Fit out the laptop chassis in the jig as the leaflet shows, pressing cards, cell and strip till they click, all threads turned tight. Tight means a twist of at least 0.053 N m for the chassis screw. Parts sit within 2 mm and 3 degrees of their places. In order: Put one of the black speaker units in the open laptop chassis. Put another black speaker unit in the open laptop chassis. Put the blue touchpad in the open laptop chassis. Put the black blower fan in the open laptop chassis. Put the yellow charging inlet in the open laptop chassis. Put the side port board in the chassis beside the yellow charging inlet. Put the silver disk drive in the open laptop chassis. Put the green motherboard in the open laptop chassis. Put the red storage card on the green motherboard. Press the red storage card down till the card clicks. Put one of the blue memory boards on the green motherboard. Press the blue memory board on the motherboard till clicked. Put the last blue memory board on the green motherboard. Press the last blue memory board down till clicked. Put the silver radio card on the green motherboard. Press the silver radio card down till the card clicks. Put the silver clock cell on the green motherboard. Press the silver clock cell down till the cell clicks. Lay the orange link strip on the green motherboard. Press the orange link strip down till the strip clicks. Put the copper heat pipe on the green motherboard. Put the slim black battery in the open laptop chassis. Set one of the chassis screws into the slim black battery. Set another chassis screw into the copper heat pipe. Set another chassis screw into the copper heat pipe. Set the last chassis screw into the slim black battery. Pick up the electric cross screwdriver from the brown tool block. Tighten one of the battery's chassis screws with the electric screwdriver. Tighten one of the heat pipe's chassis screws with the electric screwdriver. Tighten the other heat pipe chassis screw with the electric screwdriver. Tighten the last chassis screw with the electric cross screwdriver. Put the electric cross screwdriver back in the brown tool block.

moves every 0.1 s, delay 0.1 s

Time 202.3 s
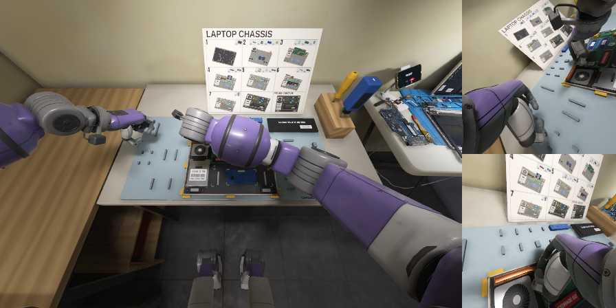C560 R483623333477597501568515571000t518536607i519553608m507545563r490543556e545579285 L426607329500600500450500414011t518472606i517434608m506456574r490460566e376535249 E500560

R499499500501500499500
hold
hold
hold
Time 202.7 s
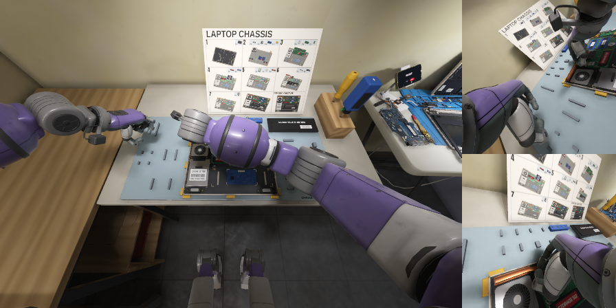C560 R483623333479598502569513572000t518536607i519553608m507545563r490543556e545579285 L426607329500600500450500414011t518472606i517434608m506456574r490460566e376535249 E500560

R499501500500500501500
R500502500500500502500
R500504500
R500504500
R500504500
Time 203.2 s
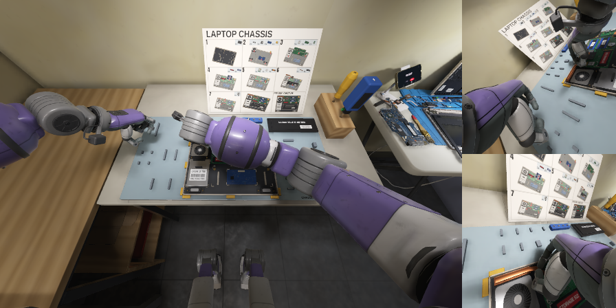C560 R482624333477597502568514572000t518536607i519553608m507545563r490543556e545580285 L426607329500600500450500414011t518472606i517434608m506456574r490460566e376535249 E500560

R500504500
hold
hold
hold
R500499499
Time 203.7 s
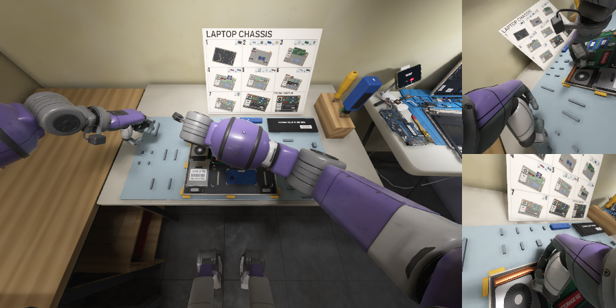C560 R482624334477597503568514572000t518536607i519553608m507545563r490543556e545580285 L426607329500600500450500414011t518472606i517434608m506456574r490460566e376535249 E500560

R500497499
R500494500
R500493501
hold
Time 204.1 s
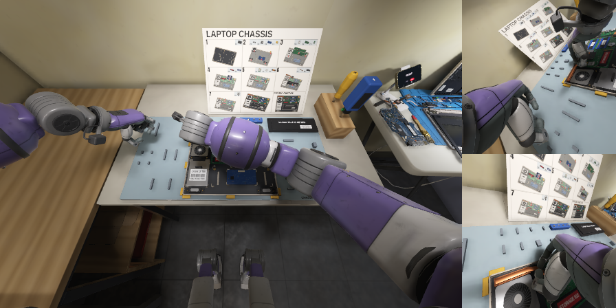C560 R482623333477597502568514572000t518536607i519553608m507545563r490543556e545580285 L426607329500600500450500414011t518472606i517434608m506456574r490460566e376535249 E500560

hold
hold
R501500500499501501500
R501501499498502502500
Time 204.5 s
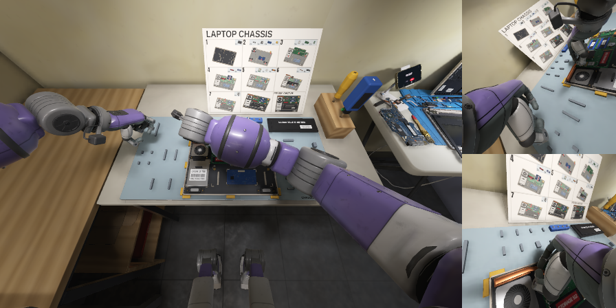C560 R482622333477597502568514572000t518536607i519553608m507545563r490543556e545579285 L426607329500600500450500414011t518472606i517434608m506456574r490460566e376535249 E500560

hold
R501501500499501501500
hold
R500500500
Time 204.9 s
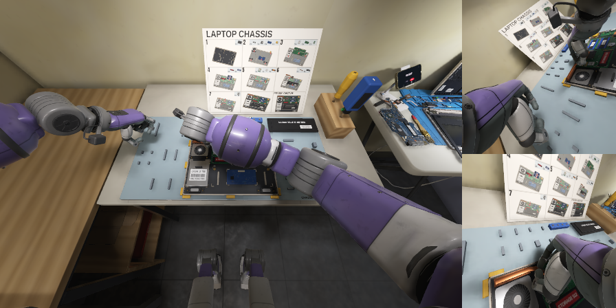C560 R483623333475597501569517570000t518536607i519553608m507545563r490543556e546580284 L426607329500600500450500414011t518472606i517434608m506456574r490460566e376535249 E500560

hold
hold
R500500500499500499500
R500501500
R500503500
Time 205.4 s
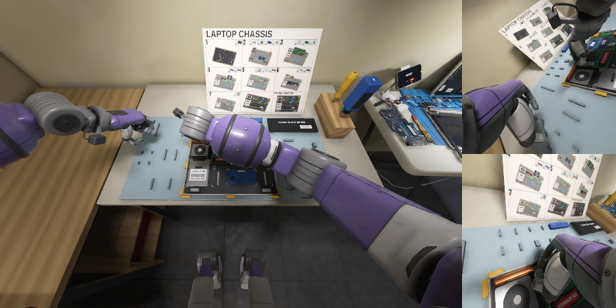C560 R483623333476597500570517570000t518536607i519553608m507545563r490543556e545580285 L426607329500600500450500414011t518472606i517434608m506456574r490460566e376535249 E500560

R500505500
R500504500
R499503500
hold
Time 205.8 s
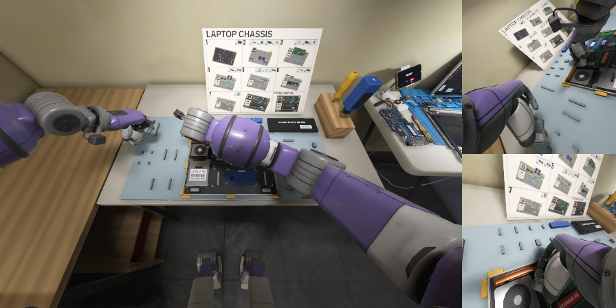C560 R483624333476597500570517570000t518536607i519553608m507545563r490543556e545580284 L426607329500600500450500414011t518472606i517434608m506456574r490460566e376535249 E500560

R500502500
hold
hold
Rt501505498i501496498
Rt501500500i500499500
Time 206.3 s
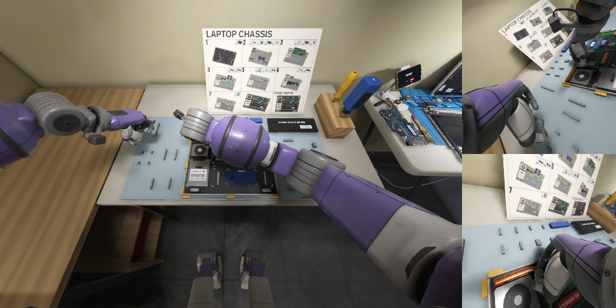C560 R483624333476597500570517570000t518536607i519553608m507545563r490543556e545580284 L426607329500600500450500414011t518472606i517434608m506456574r490460566e376535249 E500560

Rt500499500i500501500
Rt500498500i500502500
Rt500497500i500503500
Rt500497500i499504500
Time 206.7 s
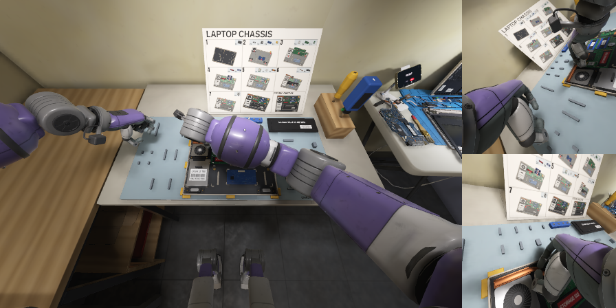C560 R483624333476597500570517570000t518534607i519553607m507545563r490543556e545580284 L426607329500600500450500414011t518472606i517434608m506456574r490460566e376535249 E500560

Rt500497500i499510501m500499504r500499503
Rt500500499i498511501m500498507r500499505
Ri498510501m500499507r500499505
Rt500501500i499507501m500500506r500499505
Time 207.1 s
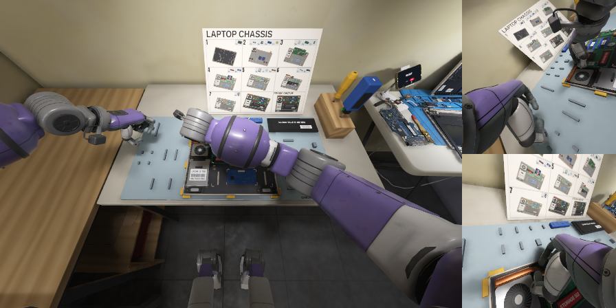C560 R482624333476597500570517570006t518531606i518561607m507544568r490542560e545580284 L426607329500600500450500414011t518472606i517434608m506456574r490460566e376535249 E500560

Ri499504501m500500505r500499505
Rm500500502r500499504
Ri499503502m500500502
hold
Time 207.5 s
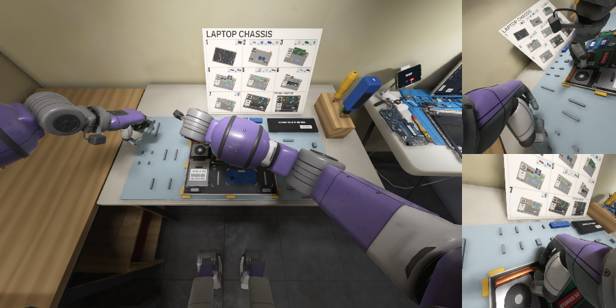C560 R482624333476597500570517570007t518532607i518564607m507544573r490540566e545580284 L426607329500600500450500414011t518472606i517434608m506456574r490460566e376535249 E500560

R501499500i499502503e501497503
R501495500
R501490501i500501502
R500486501i500499500
R500488500i501497499
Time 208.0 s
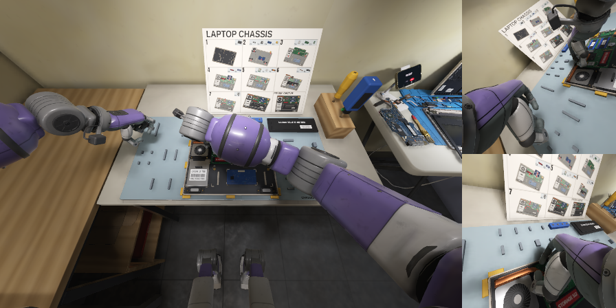C560 R483622333476597500570517570007t518532607i517565610m507544574r490540566e545579285 L426607329500600500450500414011t518472606i517434608m506456574r490460566e376535249 E500560

hold
hold
Ri500499499
R500500500i500499499
R500498500
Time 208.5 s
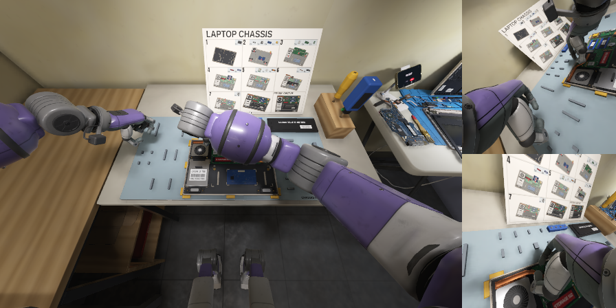C560 R483619333476597500570517570006t518532607i518562609m507544574r490540566e545578286 L426607329500600500450500414011t518472606i517434608m506456574r490460566e376535249 E500560

R500495500
R500494500
hold
hold
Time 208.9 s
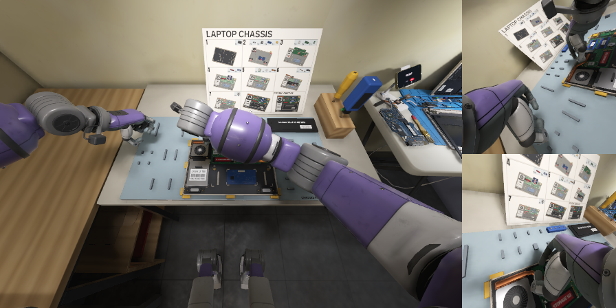C560 R483618333476597500570517570006t518532607i518562608m507544574r490540566e545578286 L426607329500600500450500414011t518472606i517434608m506456574r490460566e376535249 E500560

hold
Rt500499501i500501502m500500501
Rt500493508i499510511m499501510
Rt501481516i500525517m498512533
Rt499464516i503536514m499541548
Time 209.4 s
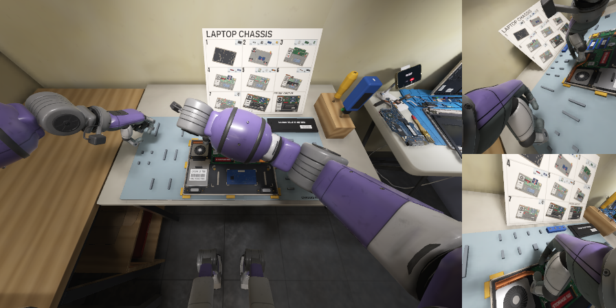C560 R483617333476597500570517570012t518528611i517568615m506544579r490540566e545578286 L426607329500600500450500414011t518472606i517434608m506456574r490460566e376535249 E500560

Rt498464509i506532506m500555541
Rt498474501m502550519
Rt498488498i504508498m501528502
Rm501514499
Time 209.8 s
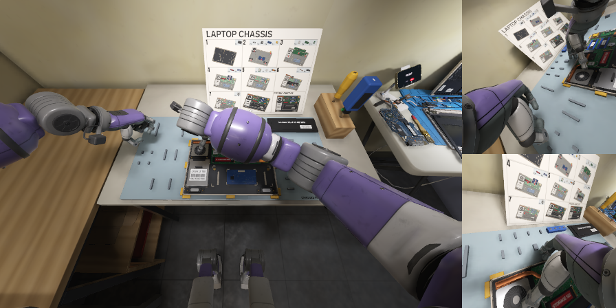C560 R483617333476597500570517570096t516490624i523604625m506598626r490540566e545578286 L426607329500600500450500414011t518472606i517434608m506456574r490460566e376535249 E500560

Rm500505500
R500499500t500506501i500494501m500497500
R505492501t500512502i500490502m500489500
R512484504500499499500t500508501i500491501m500489500
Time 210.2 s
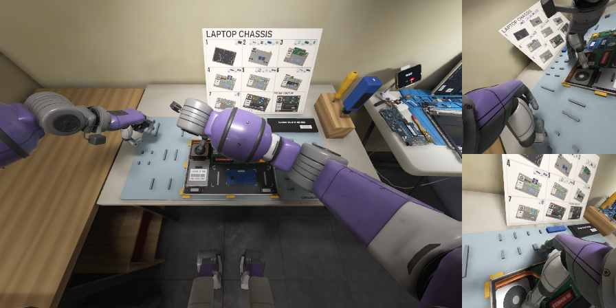C560 R483617333476597500570517570096t515491624i524603625m506604625r490540566e545578286 L426607329500600500450500414011t518472606i517434608m506456574r490460566e376535249 E500560

R528484509500496498500t500506500i500494500m500495500
R541489513500493498500t500501500i500499500e539491504
R550495515500489497500t500507501i500497501m500497500r500500499e549490501
R551498516501486496500t500501500i500499500m500498500r500500501e550489498
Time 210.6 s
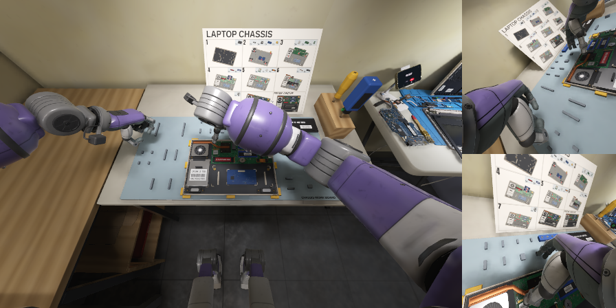C560 R496612337478598498565516574082t515498624i524595625m506596625r490540566e555575288 L426607329500600500450500414011t518472606i517434608m506456574r490460566e376535249 E500560

R550500515501483495500i500499500e549488494
R548500514501482494500r500500501e547486492
R548499514502481494500
R547500514503481495500
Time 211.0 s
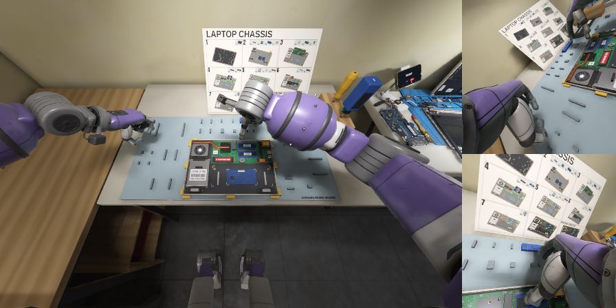C560 R517612343487599496545510588079t515500624i524594625m506594625r490540567e575570286 L426607329500600500450500414011t518472606i517434608m506456574r490460566e376535249 E500560

R548499515503481495500
R548500514503481495500
R550500514503482495500e536480482
R551501514503484496500
